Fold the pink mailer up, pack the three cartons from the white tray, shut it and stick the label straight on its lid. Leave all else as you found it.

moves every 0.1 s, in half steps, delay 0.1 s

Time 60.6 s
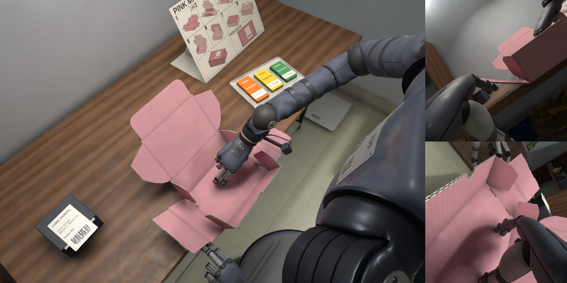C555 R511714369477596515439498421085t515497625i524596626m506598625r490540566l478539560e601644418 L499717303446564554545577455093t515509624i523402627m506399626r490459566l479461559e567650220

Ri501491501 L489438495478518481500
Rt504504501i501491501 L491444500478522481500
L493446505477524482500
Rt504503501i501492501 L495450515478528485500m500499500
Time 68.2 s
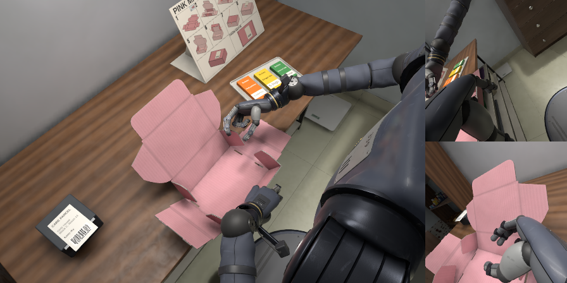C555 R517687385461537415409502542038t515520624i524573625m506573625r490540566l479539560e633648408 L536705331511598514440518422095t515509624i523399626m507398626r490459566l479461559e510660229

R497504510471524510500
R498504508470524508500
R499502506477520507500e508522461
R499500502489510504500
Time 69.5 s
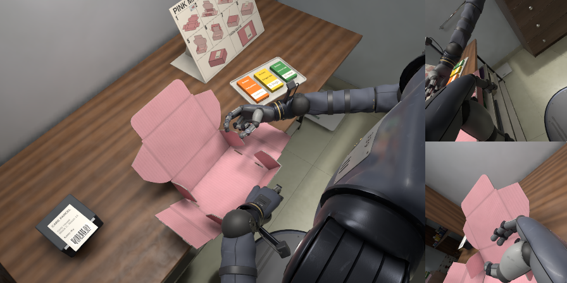C555 R515686388439507421422510561038t515520624i524573625m506573625r490540566l479539560e637657394 L536704331511598514440518422095t515509624i523399626m507398626r490459566l479461559e510660228

hold
R503524504
R506546505 L499500502
R509546500 L487500514
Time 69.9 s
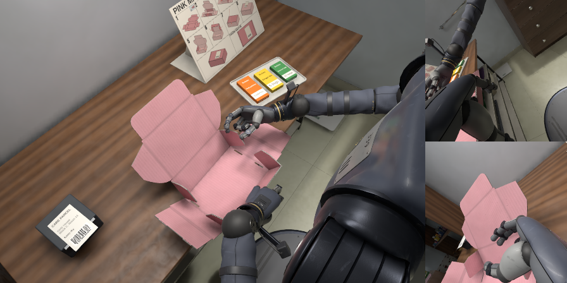C555 R516688388439507421421510561038t515520624i524573625m506573625r490540566l479539560e636657393 L537704331511598514440518422095t515509624i523399626m507398626r490459566l479461559e510660228

R510528494 L474502525
R514514489 L468502529
R523510484 L467502531500498500500
R527508480 L467502531
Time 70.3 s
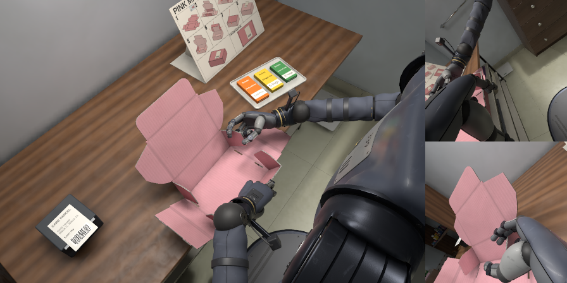C555 R518694387439507421421509561038t515520624i524573625m507574625r490540566l479539560e636660388 L531705336511598514440518422095t515509624i523399626m507398626r490459566l479461559e507661233

R528510478500498500500 L471500528
R526512479501498503500 L481502517m499500499
R523516480503500504500e513510460
R521518484507500508500e507514452 L496500503m498500499
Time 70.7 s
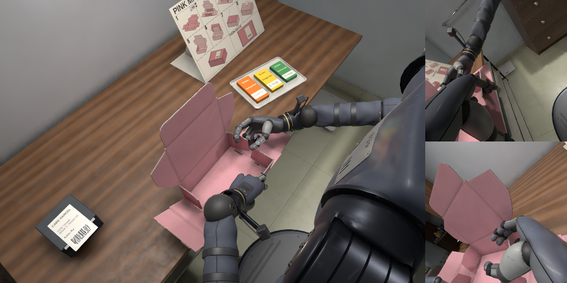C555 R524695383440507421421506561038t515520624i524573625m507573625r490540566l479539560e640660384 L526705340511598514440518422095t515509624i523399626m507398625r490459566l479461559e504662238

R519518485509500513500m498501500 Lm498500500
R511518492513500520500
R504516497517500524500m498501500 L499500502
R500512500513500515500
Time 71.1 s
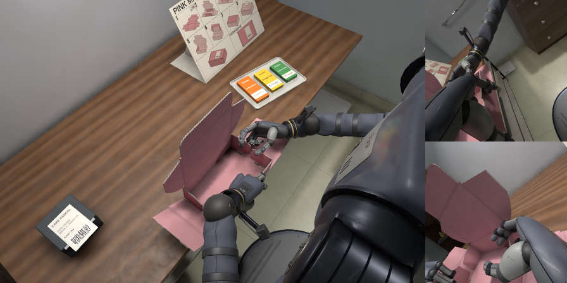C555 R527698380439507421421491561037t517521624i524573625m506573625r490540566l479539560e640663375 L526705340511598514440518422095t515509624i523399626m506398625r490459566l479461559e504662238

R500508500505500504500
Rt495498500m499501500 Lm501500500
Rt494497500
Rt493497500m499501500
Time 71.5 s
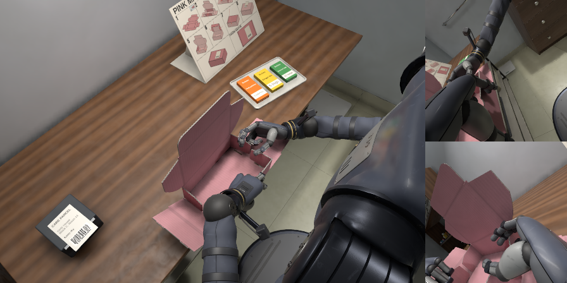C555 R527698380438507422422485560036t519522624i524573625m506573625r490540566l479539560e637665372 L526705341511598514441518422095t515509624i523399626m506398625r490459566l479461559e504662238

Rt492496500m499501500
R500508500500500500500t492493500i500503500m499504500 L499494497t500493500i500501499m500505500
R499508502504500502500t491492499 L495464482496502503500t500486500i500508499m500513500
R499508502505500504500t491491499i500502500m499504500 L485432466492502507500t500486500m500513500e477482482
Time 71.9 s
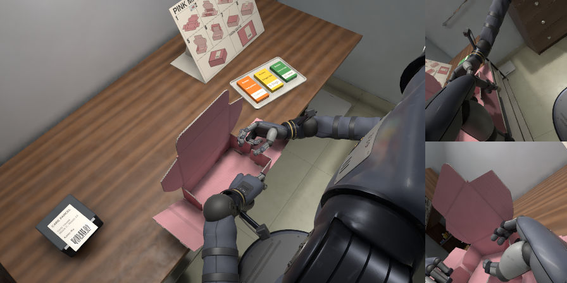C555 R527698381438507422422484560038t518522624i524575625m506575625r490540566l479539560e637665372 L526704340511598514440517422089t515505624i523401627m506401625r490459566l479461559e504662238

R499508502t490491499 L462418459489502510500t500487500i501506498m500512500e463474484
L442424459487502509500t499494500i501508499m500512500
Rt490492500 L422446454488500507500t499494500i500513500m500505500
Rt490492500m500499500 L409468449491500505500t500495500i500506500m500505500
